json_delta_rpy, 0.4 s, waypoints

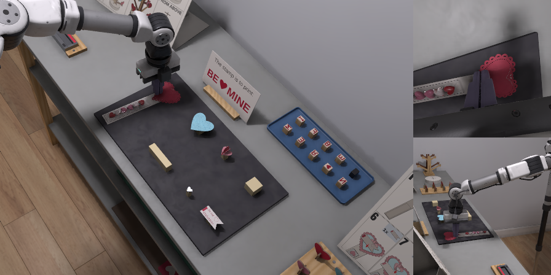R 863 100 26, -1 0 -100, 99 -16 -1, 1. Base. Camera 330 -573 1040, 43 37 -82, 74 -66 9

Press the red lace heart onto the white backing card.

{"arm": {"position": {"x": -0.1, "y": 0.1, "z": -0.7}, "grip": 0.13}, "base": {"forward": -0.2, "left": 0.0, "turn_left": 0.0}}
